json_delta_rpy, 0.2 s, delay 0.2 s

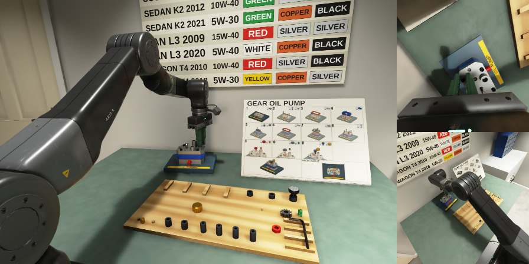R 788 -84 95, -1 0 -100, -93 38 1, 15. Base. Camera -94 -308 410, 93 25 -28, 24 -97 -5

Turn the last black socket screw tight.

{"arm": {"position": {"x": 3.6, "y": 1.1, "z": 0.2}, "rotation": {"roll": -0.1, "pitch": 0.2, "yaw": 25.8}}}
